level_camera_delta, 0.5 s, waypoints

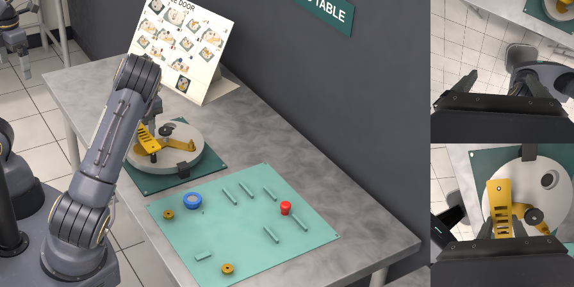R -200 1081 1481, 0 100 0, 87 0 49, 41. L -538 864 1496, 0 100 0, 70 0 -72, 110. Base. Camera 1172, 0 60 80, 100 -1 0

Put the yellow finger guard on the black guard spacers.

R500513500500500500494 L500500500500500500500 B500500500
